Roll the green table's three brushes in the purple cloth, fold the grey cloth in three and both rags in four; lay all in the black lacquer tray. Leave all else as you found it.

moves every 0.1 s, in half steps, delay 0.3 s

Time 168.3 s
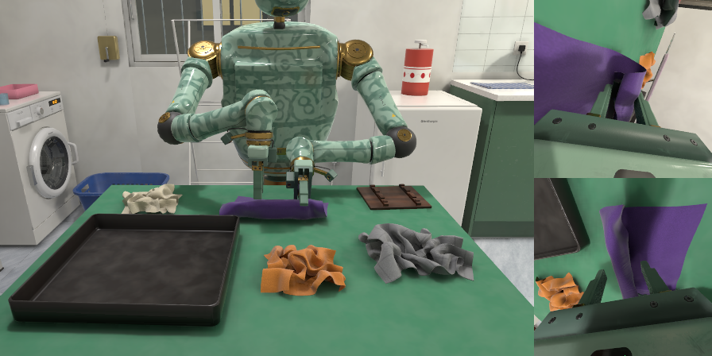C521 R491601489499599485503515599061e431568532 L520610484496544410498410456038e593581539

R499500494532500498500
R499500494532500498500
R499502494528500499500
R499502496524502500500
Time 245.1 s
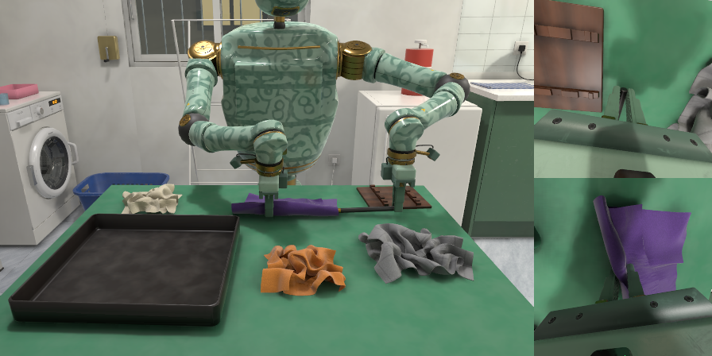C521 R498615492501598520503480598015e445568531 L581613492503600500494500400012e628544544

hold
hold
L490500502
L480500503
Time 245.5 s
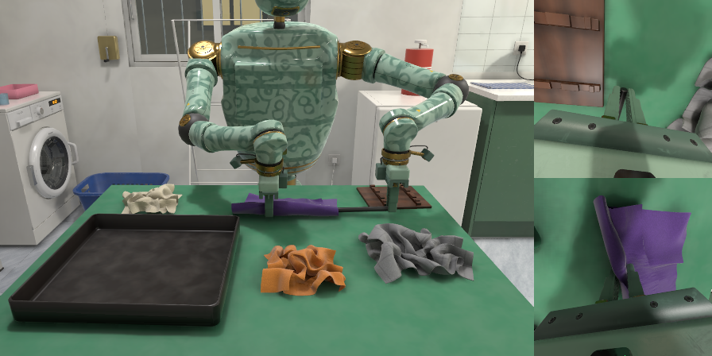C521 R498615492501598520503480598015e445568531 L578613493503600500492500400012e627545542

L472500503500500502500
L466502504
L462502505500502502500
L460502505498502502500
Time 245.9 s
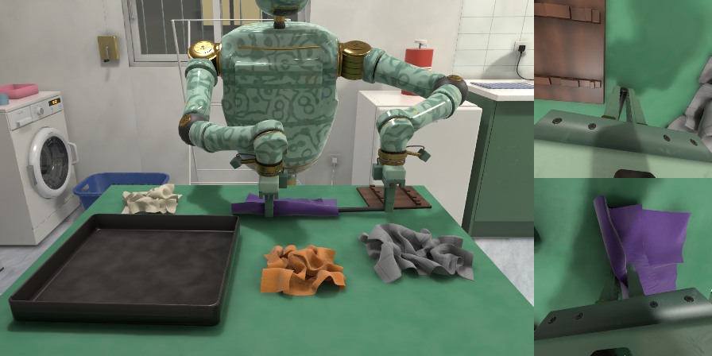C521 R498615492501598520503480598015e445568531 L575613493502600500492500400012e626545541

L460502505498502502500
L463502507500502502500
L464500504
L462500505500500502500
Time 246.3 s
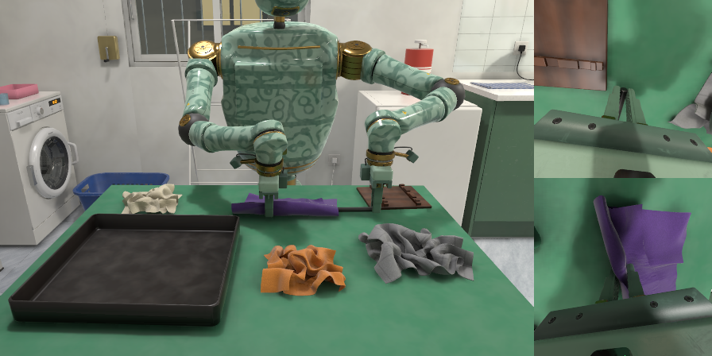C521 R498615492501598520503480598015e445568531 L567614494501600500491500400012e622546538

L462500505501502504500
L462502505
L462502505
L462500505
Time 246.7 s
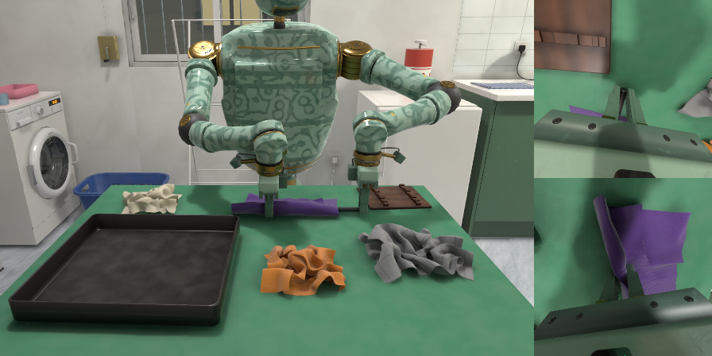C521 R498615492501598520503480598015e445568531 L559614495500600500490500400012e618548535

L466500504
L470500503500502502500
L476500502
L482498501
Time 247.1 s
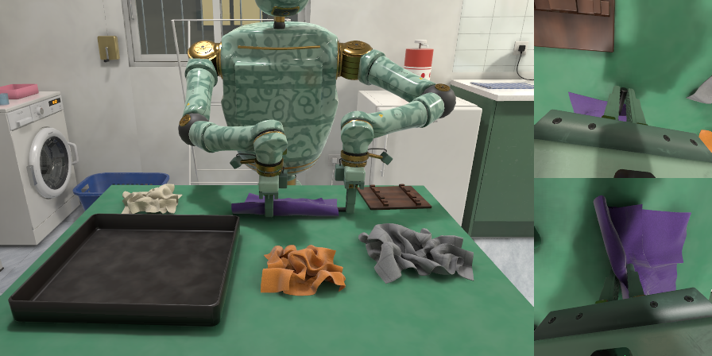C521 R498615492501598520503480598015e445568531 L550615495499600500490500401012e614549531

L490498502
hold
hold
R502500500
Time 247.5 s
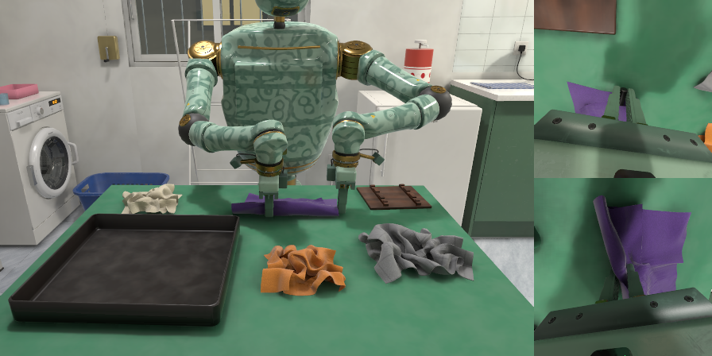C521 R498615492501598520503480598015e445568531 L546615496498600501489500401012e610550529

R502500498498500500510
R499498496494500501500
R499498494494500501500
R499500492494500501500
R501498492492500499508
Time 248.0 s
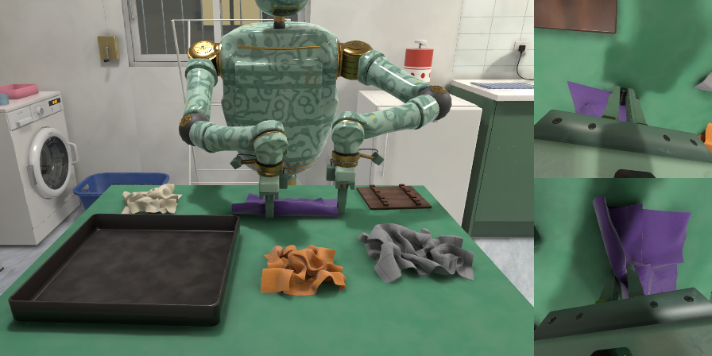C521 R498615492501598520503480598022e446568531 L546615496498600501489500401012e610550528

R499498494492500499500
R499500496492500499509
R499500496492500501500
R500498498492500501500
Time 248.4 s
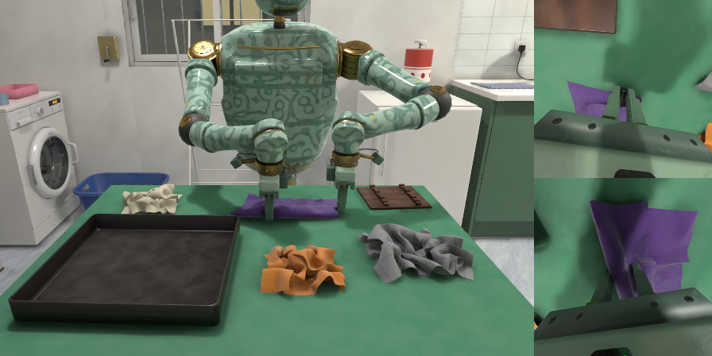C521 R498615490500599515504485599033e445569531 L546615496498600501489500401012e610550528

R500488500492500499500e494508503
R500478500492500499500
R500468500492500501500
R500460502492500501504
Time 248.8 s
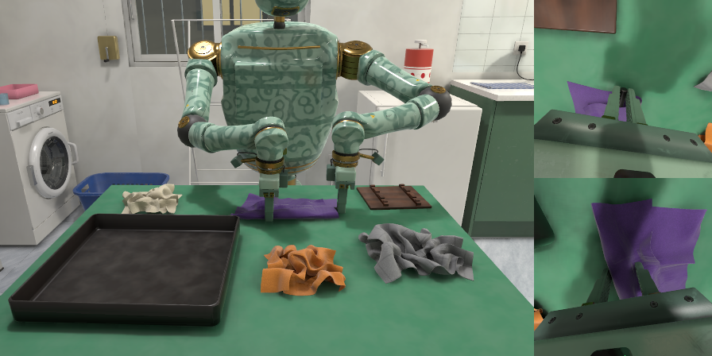C521 R498614489500600509504491600042e444570532 L546615496498600501489500401012e610550528

R500458502492500499500
R499466504
R496476513498500500500
R492484526
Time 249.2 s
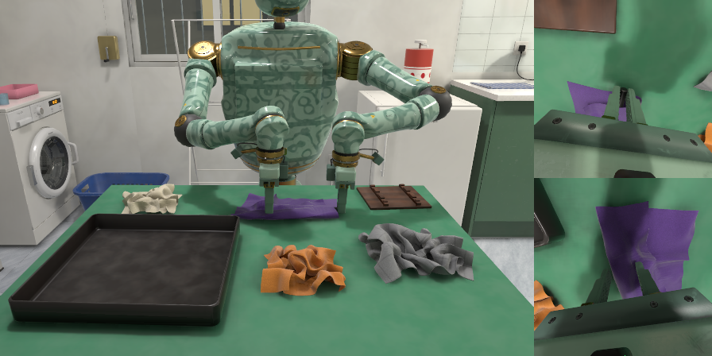C521 R498608489500600502504498600046e442569531 L546615496498600501489500401012e610550528

R487488541
R483490554
R480492560e459500507
R480492562e461500509
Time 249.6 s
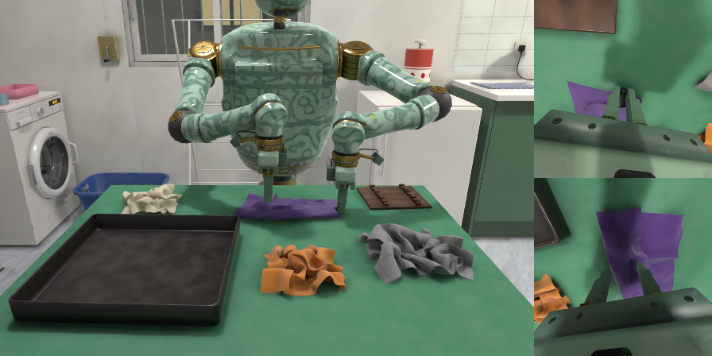C521 R497602492500600499504501600046e438566530 L546615496498600501489500401012e610550528

R485494553
R488496539
R494498521
R497498509
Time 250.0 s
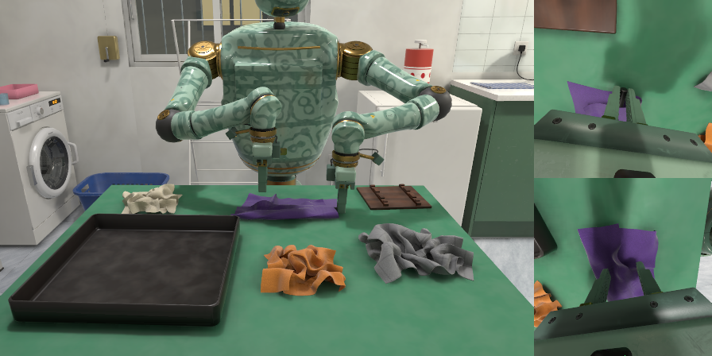C521 R493600504500600499504501600046e429566531 L546615496498600501489500401012e610550528

hold
hold
R498508514
R497516527500502500500
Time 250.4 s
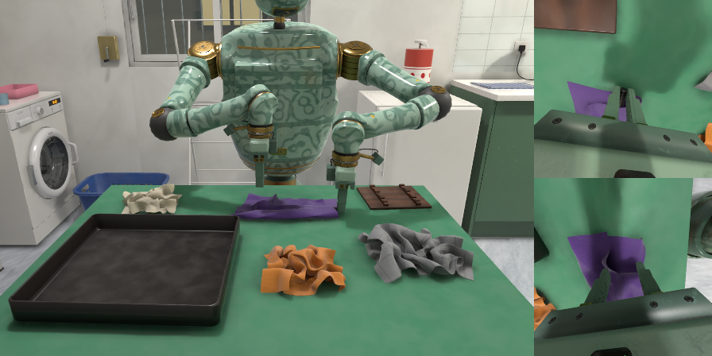C521 R492600510500600499504501600046e425565532 L546615496498600501489500401012e610550528

R496524537500504500500
R497528539
R496528535500502500500e494528521
R496526525
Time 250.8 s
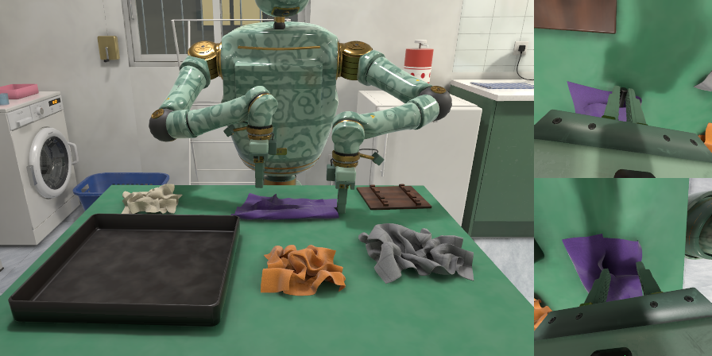C521 R491602513500600500504500600046e424566533 L546615496498600501489500401012e610550528

R498528513
R499528504
R500526502
R500524502
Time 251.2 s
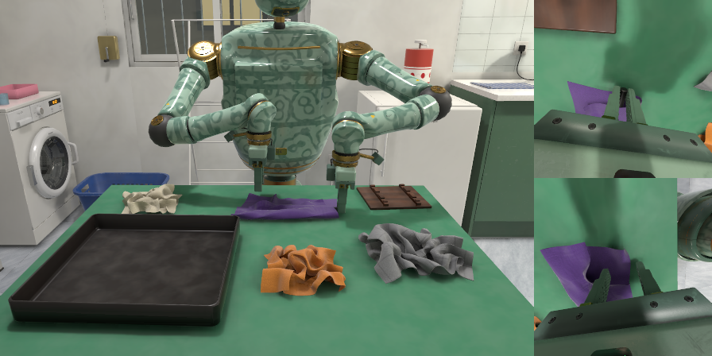C521 R491608520500600500506500600046e423571537 L546615496498600501489500401012e610550528

R500520502
R500514500
R500508500
hold
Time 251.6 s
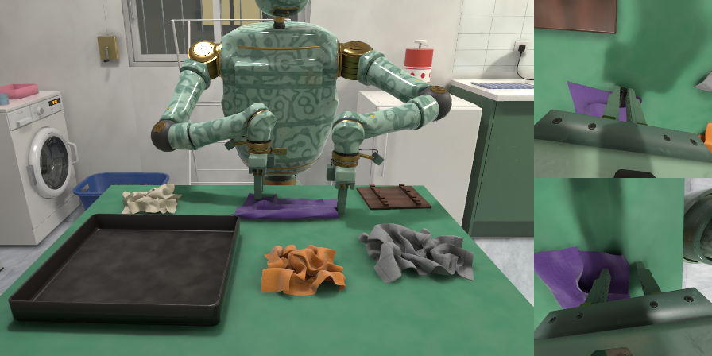C521 R491614520500600500506500600046e423576540 L546615496498600501489500401012e610550528

hold
hold
L499500494
L500500490
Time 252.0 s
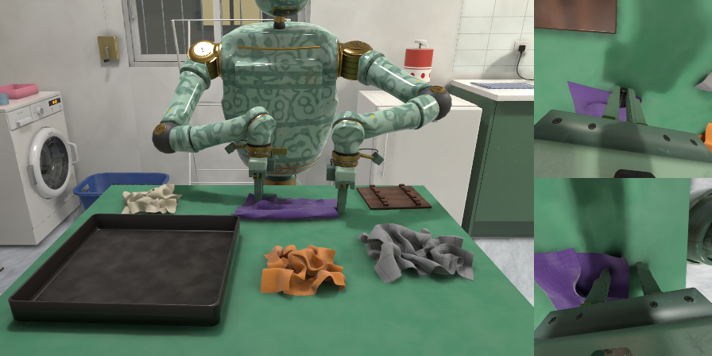C521 R491616520500600500506500600046e423577542 L546615496498600501489500401012e610550528

L500500486
L499498482
L499498482
L499500484498500500500
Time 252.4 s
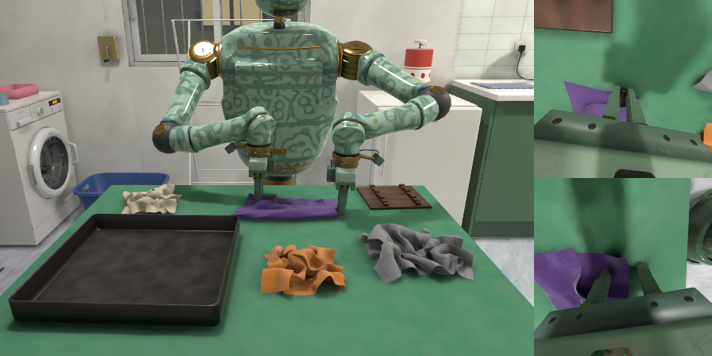C521 R491616520500600500506500600046e423577542 L546615494498600501489500401012e609551528

L499500484
L500500486
L500498488
L498498488
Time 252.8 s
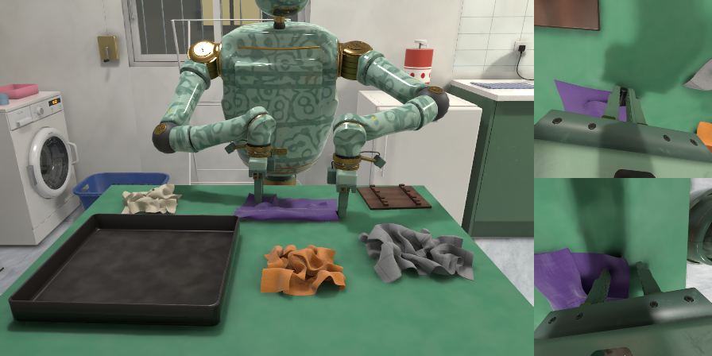C521 R491616520500600500506500600046e423577542 L546615490498600500489500401012e608551527

L498498488
L500500488
L500500490
L501500492
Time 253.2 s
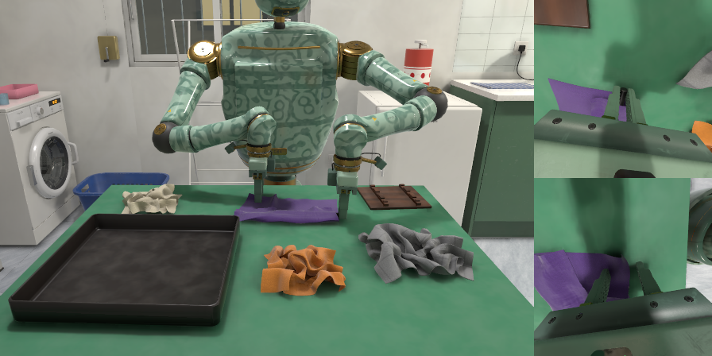C521 R491616520500600500506500600046e423577542 L545615487498600500489500401012e606551526

L499498492
L499498494
hold
hold
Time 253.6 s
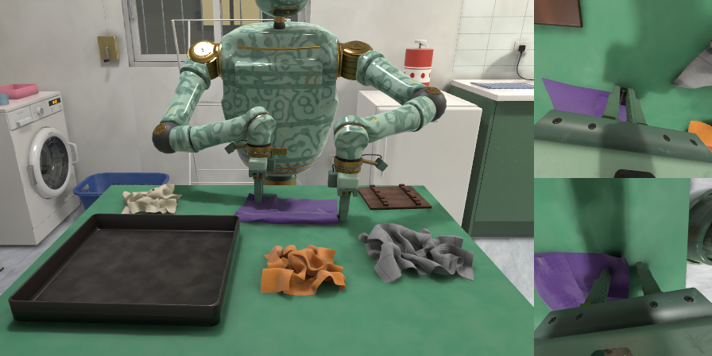C521 R491616520500600500506500600046e423577542 L545615485498600500489500401012e605551525

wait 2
L499500496
L499500492
L498500488
L499498484
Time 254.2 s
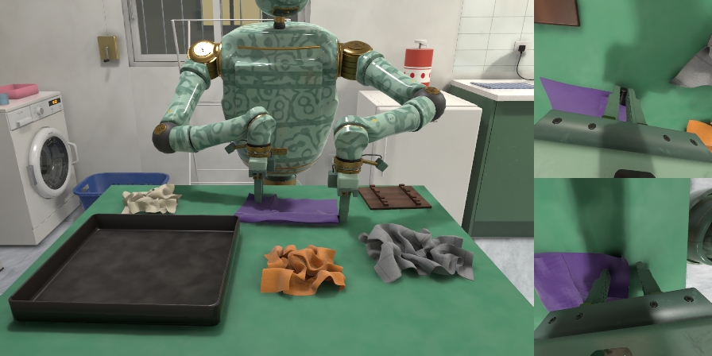C521 R491616520500600500506500600046e423577542 L545615484498600500489500401012e605551525

L499498484
L500500486500500502500
L498500490
L499500494500500500507
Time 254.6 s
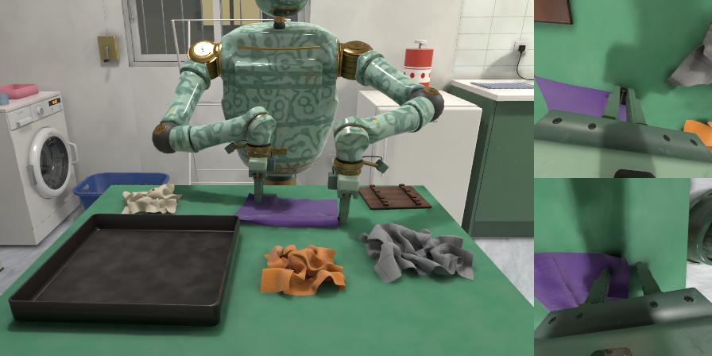C521 R491616520500600500506500600046e423577542 L545615481498600500489500401012e603551524

hold
L500500500500500500510
L500500500500500500507
L502498500
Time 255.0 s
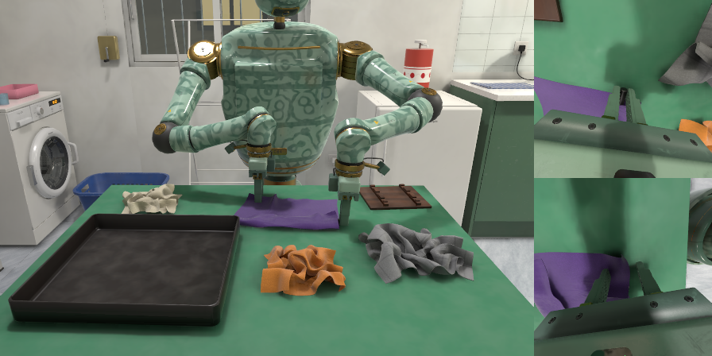C521 R491616520500600500506500600046e423577542 L545616479497600500489500401012e602551524

L510498500
L520498500
L524500500
L522500500
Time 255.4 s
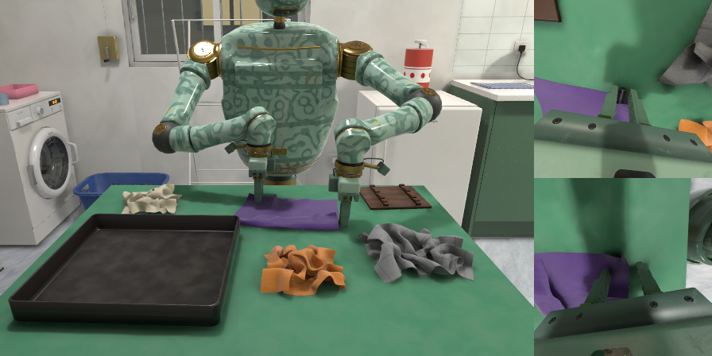C521 R491616520500600500506500600046e423577542 L545616479497600501489500401019e602551523

L514500500
hold
hold
L500498502500500500492
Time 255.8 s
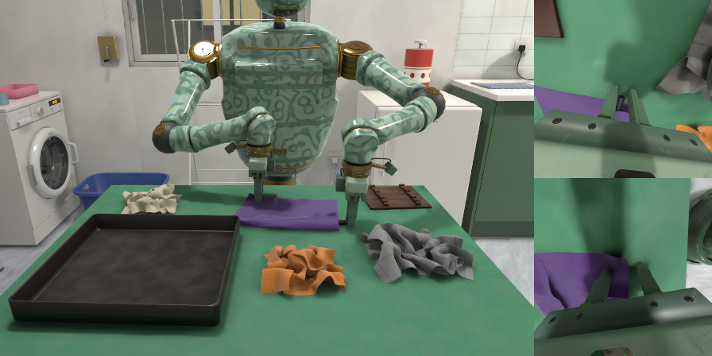C521 R491616520500600500506500600046e423577542 L550616479497600500489500401019e605551525

hold
L502498500
hold
L500500500
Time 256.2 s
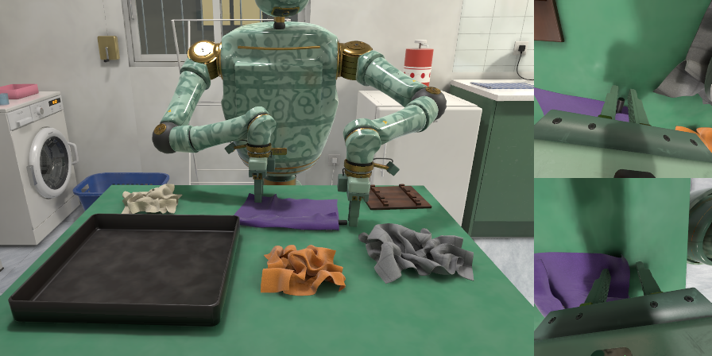C521 R491616520500600500506500600046e423577542 L550616479497600501489500401011e605551525

L500500500500500500495
hold
hold
L496498503
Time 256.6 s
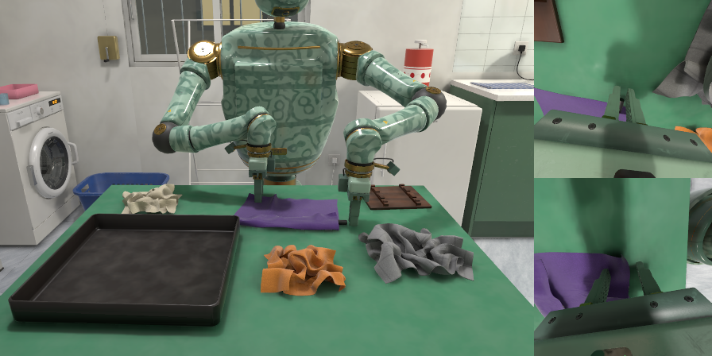C521 R491616520500600500506500600046e423577542 L550616478497600501489500401003e605551525

L492498501
L486500502
L482500503
L478498502
L478498502
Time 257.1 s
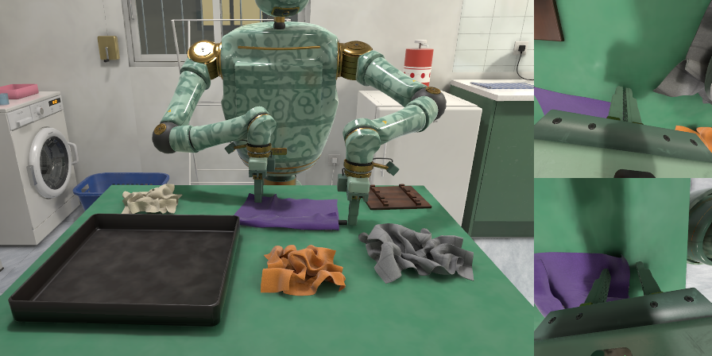C521 R491616520500600500506500600046e423577542 L550616478497600501489500401003e605551525

L478498502
L480498501
L484500501
L488500502
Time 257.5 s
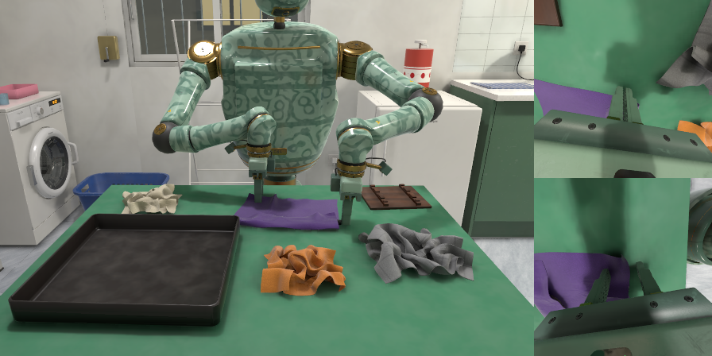C521 R491616520500600500506500600046e423577542 L545616479497600501489500401003e602551524

L492498501
hold
hold
hold
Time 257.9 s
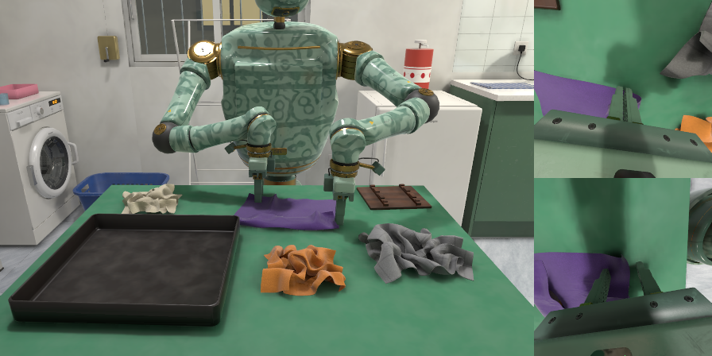C521 R491616520500600500506500600046e423577542 L542616479497600501489500401003e599551522

hold
L513494504
L524488508
L526484510
L522480512500500500510
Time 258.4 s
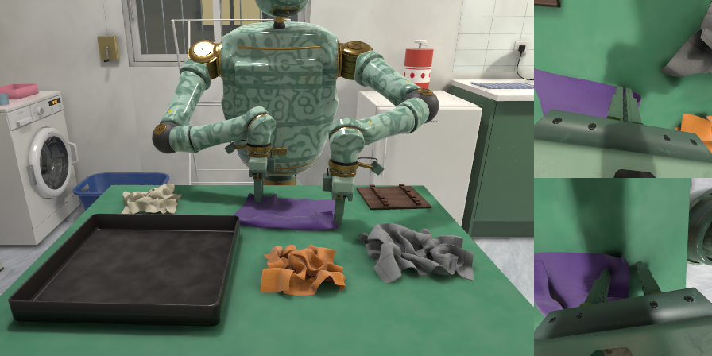C521 R491616520500600500506500600046e423577542 L541615479497600501489500401003e599551522

L508476523500498500500
L494474536500498500512
L482472548500498498500
L475470553500498498510
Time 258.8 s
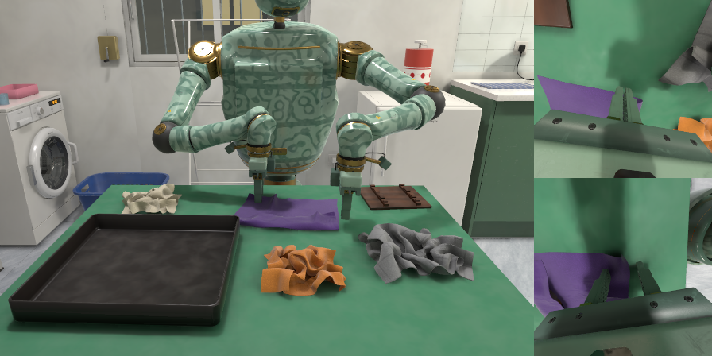C521 R491616520500600500506500600046e423577542 L546612481497600500489500401013e604549524

L470470558502496498500
L472472558501496496511
L476476547
L480482536502498498500
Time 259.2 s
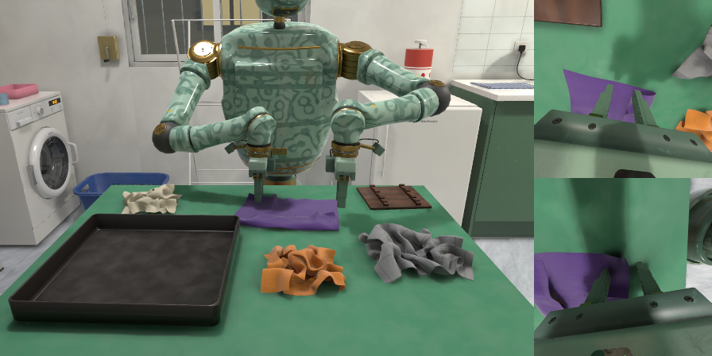C521 R491616520500600500506500600046e423577542 L543606490498600499491499400034e607546525

L487490520502498500500
hold
hold
hold
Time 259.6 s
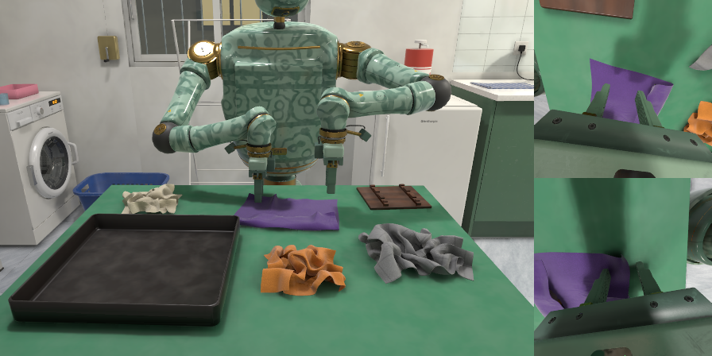C521 R491616520500600500506500600046e423577542 L538601501500600499493499400045e606542523

L495508517
L492520534
L488528545
L486532549
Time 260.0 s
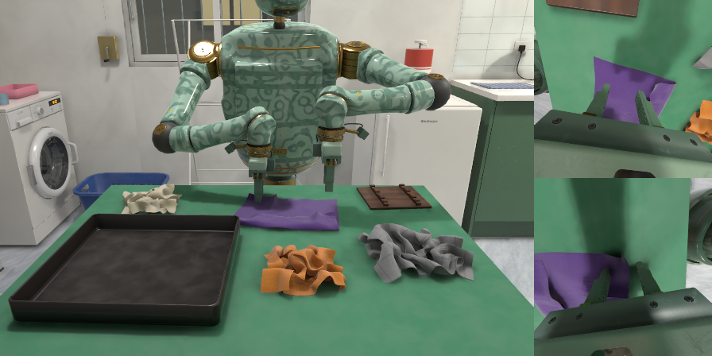C521 R491616520500600500506500600046e423577542 L537601502500600500494500400045e606542523

L489532543
L493532532
L495528517
R500502500 L497526507
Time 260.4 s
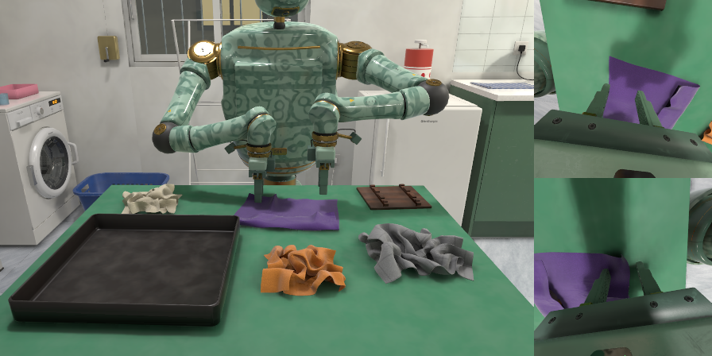C521 R491616520500600500506500600046e423577542 L535607512500600500493500400045e605545524

R500504500 L500524500
L500522500
R500506502 L500518500
L500512500
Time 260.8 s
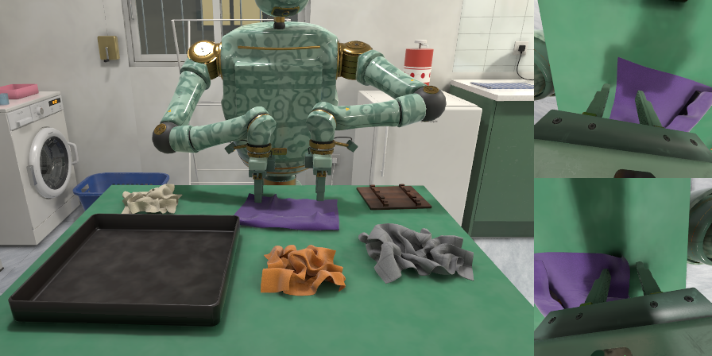C521 R491616520500600499506501600046e423577542 L534614515500600500493500400045e605550525

L500506500
L500504500
hold
hold
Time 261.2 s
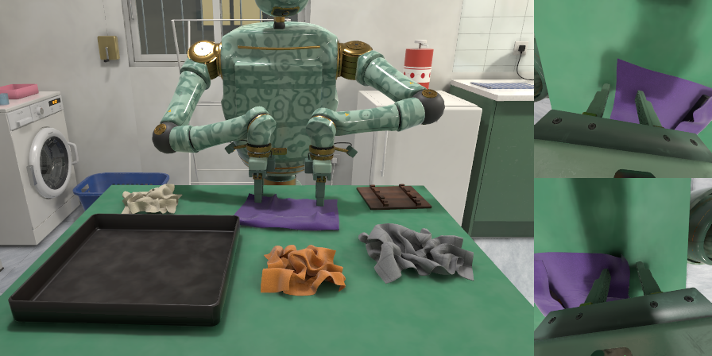C521 R491616520500600499506501600046e423577542 L534617515500600500493500400045e604552526

R500506502502500500495 L500504502500500500496
R501506504502500500490 L501504504502500500491
R501506508 L501504506502500500500
R500506512504500501494e503510506 L502504510502500500494
R500506512e503510508 L502504512
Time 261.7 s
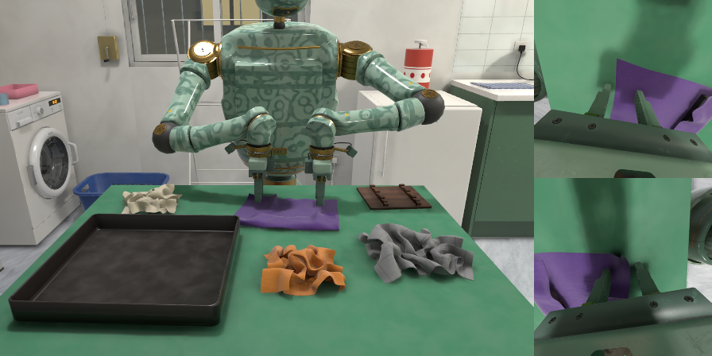C521 R491616520500600498506502600037e423578542 L534617514500600499494499400037e604552526

R500506514504500499494e501506506 L502504514502500500493
R501506516e499504504 L500504514
R501506516502498500493 L500504514504500499494
R500506514 L500504514
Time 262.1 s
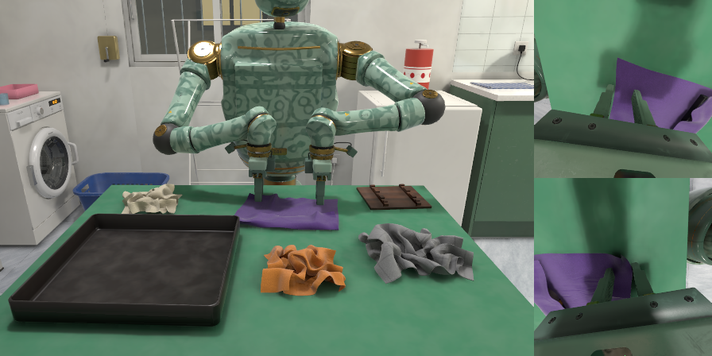C521 R491616520500600499507501600028e424578542 L534617515500600499494499400026e605552526

R500506514504500501494 L500504514502500500494
R501506516504500501500 L502504514
R502506514502500500493 L502504514502500500494
R502506514 L502504514
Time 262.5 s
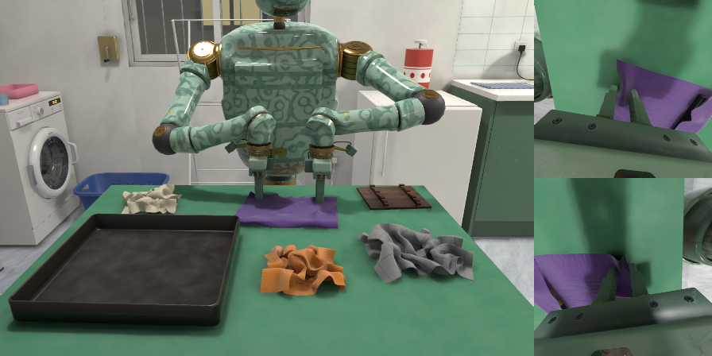C521 R491616522500600498506502600019e423579543 L534617517500600499494499400017e605552526

R500506514504498501495 L502504512504502499496
R500506512504498501500 L502504512
R502506512 L502504510502500500500
L502504510
